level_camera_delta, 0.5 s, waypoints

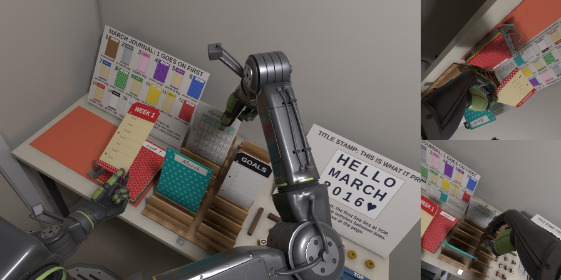R 131 484 451, -26 95 -17, 41 26 88, 16, tips 15 31 124, 23 62 125, 6 62 125, -10 41 66, -22 39 60. L -112 675 390, 44 -41 80, -25 -91 -33, 0, tips 19 -40 124, 24 -52 125, 7 -49 125, -10 -43 55, -22 -42 51. Base. Camera 824, 15 77 62, 98 -19 0

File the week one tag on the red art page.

R605557474511500487500t500500500i500500500m500500500r500499500l500500500 L497540510461500505500t497468482i495514493m497514490r500500500l500500500 B500500500
